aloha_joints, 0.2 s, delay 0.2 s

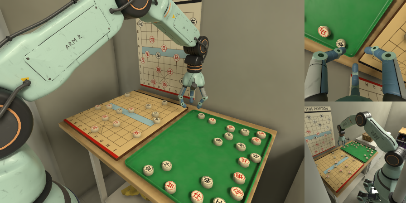R joints 15 43 69 4 58 -97, 578 -154 64, 0 1 -100, 16 99 1, 53, tips 0 -34 146, 30 17 146, -30 17 147. Torso joints 189. Base. Camera -104 -380 413, 76 49 -43, 52 -85 -4
[0.255, 0.753, 1.197, 0.061, 1.018, -1.689, 0.37, 0.000, -0.034, 0.146, 0.030, 0.017, 0.146, -0.030, 0.017, 0.147, 0.189, 0.000, 0.000, 0.000]

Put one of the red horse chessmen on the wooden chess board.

[0.381, 0.797, 1.151, 0.081, 1.023, -1.955, 0.37, 0.000, -0.035, 0.146, 0.030, 0.018, 0.146, -0.030, 0.018, 0.147, 0.189, 0.000, 0.000, 0.000]
